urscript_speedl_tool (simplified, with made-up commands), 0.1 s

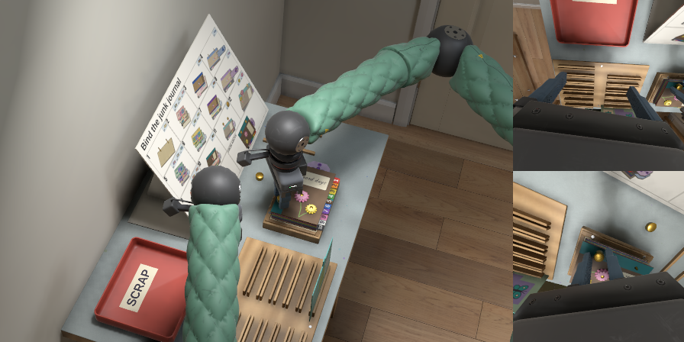R 96 1464 1116, 0 100 0, -29 0 96, 26. L -35 1360 888, 0 100 0, 48 0 88, 110. Base. Camera 1524, 2 78 63, 100 -3 0

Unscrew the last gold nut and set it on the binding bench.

right: speedl(in_tool([0.001, 0.000, 0.005, -0.01, 0.00, 2.08]), a=5)
right: rq_move(195)
left: speedl(in_tool([0.000, 0.000, 0.000, 0.00, 0.00, 0.00]), a=5)
left: rq_move(0)
set_base([0.000, 0.000, 0.00])
